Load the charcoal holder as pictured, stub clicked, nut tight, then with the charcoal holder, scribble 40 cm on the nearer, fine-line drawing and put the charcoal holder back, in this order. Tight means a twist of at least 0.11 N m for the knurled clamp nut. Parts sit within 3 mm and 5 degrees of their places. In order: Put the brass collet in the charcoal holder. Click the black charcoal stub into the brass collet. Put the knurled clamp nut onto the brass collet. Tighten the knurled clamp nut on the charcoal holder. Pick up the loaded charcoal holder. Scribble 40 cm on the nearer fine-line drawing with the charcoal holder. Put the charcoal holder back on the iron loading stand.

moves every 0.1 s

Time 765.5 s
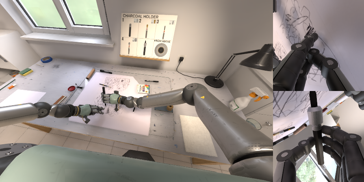C550 R438639355413526541451451428010t500486644i523513646m500513646r477514646e563577310 L430654330553577537437564456000t500475636i523490655m500467656r477490655e356549257

Lt500491492
Lt500494494
Lt500494494
Lt500492492
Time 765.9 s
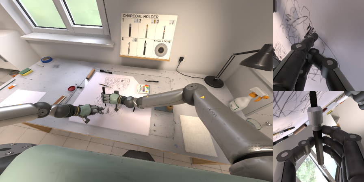C550 R438639355413526541451451428010t500486644i523513646m500513646r477514646e563577310 L430654330553577537437564456000t500475636i523490655m500467656r477490655e356549257

Lt500494494
hold
Lt500494495
Lt500494495
Lt500493494
Lt500494496
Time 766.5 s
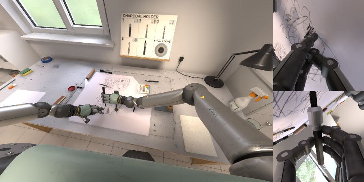C550 R438639355413526541451451428010t500486644i523513646m500513646r477514646e563577310 L430654330553577537437564456000t500475636i523490655m500467656r477490655e356549257

Lt500494495
Lt500493494
Lt500495495
Lt500493494
Lt500495495
Lm500511500
L501500499
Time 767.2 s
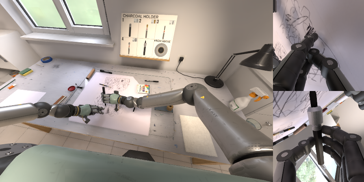C550 R438639355413526541451451428010t500486644i523513646m500513646r477514646e563577310 L430654330553577537437564456000t500475636i523490655m500467656r477490655e356549257

L501502499
L501503499m500514499
L501502499m500512499
L501502499m500513498
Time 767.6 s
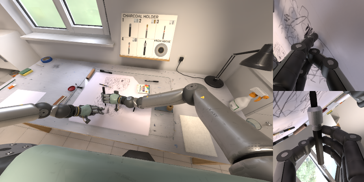C550 R438639355413526541451451428010t500486644i523513646m500513646r477514646e563577310 L430655330553577537437564456000t500476637i523490655m500467656r477490655e356550257

L501502499m500511499
L501502499
L501502499
L500503499
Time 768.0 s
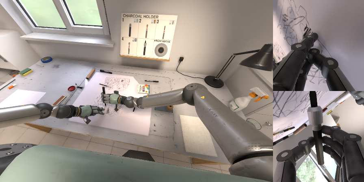C550 R438639355413526541451451428010t500486644i523513646m500513646r477514646e563577310 L430657330553577537437564456000t500476636i523490655m500467656r477490655e356551258

L500503499t500494494m500511500
L501502499
L501502499t500493494m500512500
Lt500491494m500514500r500501500
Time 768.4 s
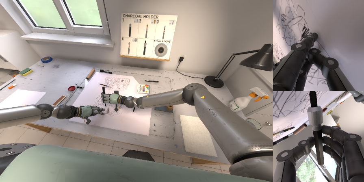C550 R438639355413526541451451428010t500486644i523513646m500513646r477514646e563577310 L430658330553576537437564457000t500476636i523490655m500467657r477490655e356552258

Rt500520491r500487495 L500502499t500489494i500501500m500515500
Lt500487492r500502500
L501502499t500489493i500502500m500517499
Lt500487491i500503500m500518499r500504499
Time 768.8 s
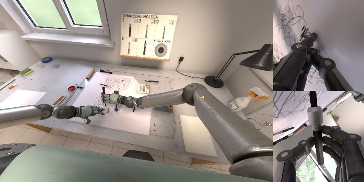C550 R438639355413526541451451428010t500485644i523513646m500513646r477513646e563578310 L430658331553576537437565457000t500474638i523489656m500464657r477488656e356552258

Lt500490493i500504499
Lt500488492m500519499r500505499
Lm500520499
L500503498t500487490i500504499r500505499
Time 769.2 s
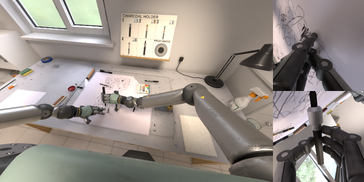C550 R438639355413526541451451428010t500485644i523513646m500513646r477513646e563578310 L430658331553576537437565457000t500473638i523489656m500462657r477489656e356552258

Rt500517492i500490496m500489495r500488495 Lt500489491i500504499m500521499r500505499
R501501499t500515494i500492497m500490496r500490496 L500502498t500490492
R501503499t500513495m500491497r500491497 Lt500490492i500505499m500523499r500506498
R500503499t500512496i500493498m500492497r500492497
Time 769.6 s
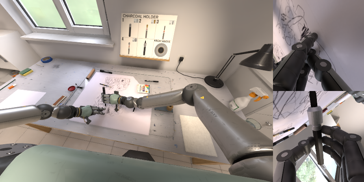C550 R438640355413526541451451428010t500485645i523513646m500513646r477513646e563578310 L430658331553576537437565457000t500472638i523490656m500461657r477489656e356552258

R500502499t500511496i500494498m500493497 Lr500506498
R501501499t500511496r500493497
R501501499i500495498 Li500505498r500506499
R501502499t500510496m500494498
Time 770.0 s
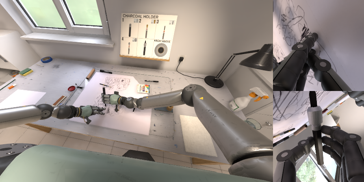C550 R438641355413526541451451428011t500484645i523513646m500513646r477513646e563579310 L430658331553576537437565457000t500472638i523490656m500461657r477490656e356552258

Rr500494498 Lr500507498
R501501499
R501502499
R501502499
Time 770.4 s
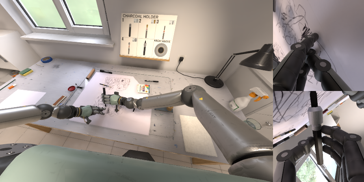C550 R438642355413526541451451428011t500484645i523513646m500513646r477513646e562580310 L430658331553576537437565457000t500472638i523491655m500461657r477490655e356552258

R501498499 Li500504500
hold
R500499499 Lr500507499
Li500504499
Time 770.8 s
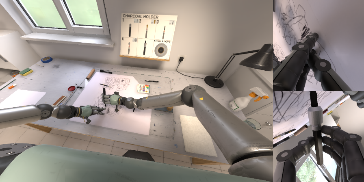C550 R438642355413526541451451428011t500484645i523513646m500513646r477513646e563580310 L430658331553576537437565457000t500472638i523491656m500461657r477491655e356552258

hold
Li500503499
hold
R502499501 Lr500504499
